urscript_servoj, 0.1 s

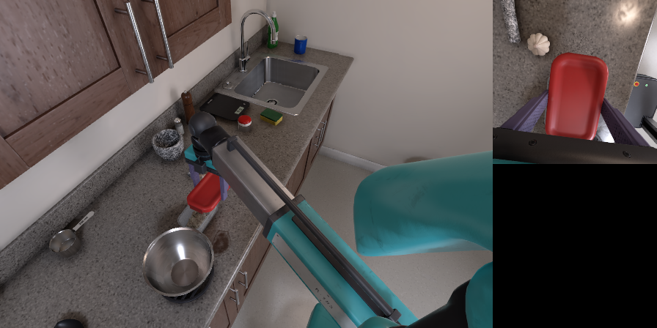R joints -66 100 196 3 -101 67, 320 645 128, -6 0 -100, 0 -100 0, 97. Torso joints 671. Camera -113 264 875, 59 33 -74, 47 -88 -2
servoj([-1.1524, 1.7373, 0.196, 0.0602, -1.7641, 1.1638])
rq_move(62)
set_torso([0.671])

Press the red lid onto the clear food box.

servoj([-1.1811, 1.7184, 0.196, 0.0727, -1.7471, 1.1928])
rq_move(82)
